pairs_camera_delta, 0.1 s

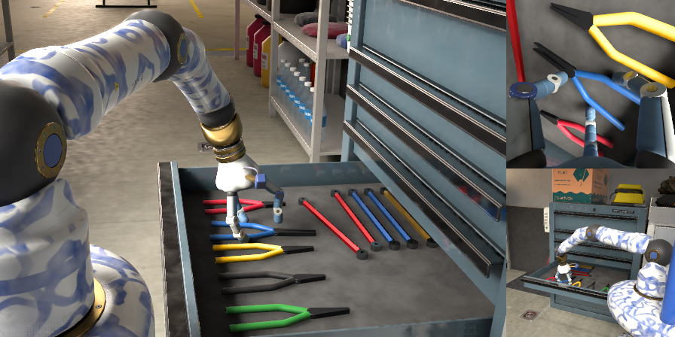R 3 110 1231, 29 89 35, -96 28 8, 74, tips 0 -47 147, 39 23 147, -37 21 146. Camera 574, 2 -93 -36

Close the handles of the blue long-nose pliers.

position x=-2 y=+1 z=-2 rotation rx=+0.0 ry=-2.3 rz=-0.9 grip=-1 thumb thumb_x=+0 thumb_y=-1 thumb_z=+0 index index_x=+1 index_y=+0 index_z=+0 middle middle_x=+0 middle_y=+1 middle_z=+0
